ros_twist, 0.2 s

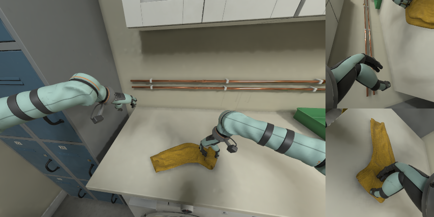R 507 -92 28, -10 -32 -94, 27 90 -33, 32, tips 13 17 104, 18 62 105, 3 62 105. L 524 297 225, 47 34 -81, -67 74 -8, 39, tips 12 -13 105, 18 -65 105, 3 -65 106. Base. Head 15 24. Camera 167 24 481, 81 23 -54, 25 -97 -4

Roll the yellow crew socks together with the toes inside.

right_twist: {linear: {x: -0.007, y: -0.015, z: -0.005}, angular: {x: 0.40, y: -0.15, z: 0.00}}
right_gripper: {position: 0.038}
right_thumb: {thumb_x: 0.000, thumb_y: -0.010, thumb_z: 0.000}
right_index: {index_x: 0.000, index_y: 0.010, index_z: 0.000}
right_middle: {middle_x: 0.000, middle_y: 0.006, middle_z: 0.000}
left_twist: {linear: {x: 0.000, y: 0.000, z: 0.000}, angular: {x: 0.00, y: 0.00, z: 0.00}}
left_gripper: {position: 0.039}
left_thumb: {thumb_x: 0.000, thumb_y: 0.000, thumb_z: 0.000}
left_index: {index_x: 0.000, index_y: 0.000, index_z: 0.000}
left_middle: {middle_x: 0.000, middle_y: 0.000, middle_z: 0.000}
cmd_vel: {linear: {x: 0.000, y: 0.000}, angular: {z: 0.00}}
head: {pan: 0.00, tilt: 0.00}
